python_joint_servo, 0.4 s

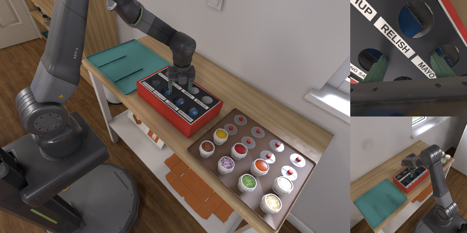R joints 6 41 87 -1 50 -59, 557 -124 89, 4 -2 -100, 80 -60 4, 75. Torso joints 492. Base. Camera 56 -548 689, 48 42 -77, 72 -69 7
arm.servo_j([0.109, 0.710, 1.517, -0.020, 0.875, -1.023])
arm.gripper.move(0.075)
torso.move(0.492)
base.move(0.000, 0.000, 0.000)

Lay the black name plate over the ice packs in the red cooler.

arm.servo_j([0.118, 0.739, 1.484, 0.002, 0.922, -1.046])
arm.gripper.move(0.066)
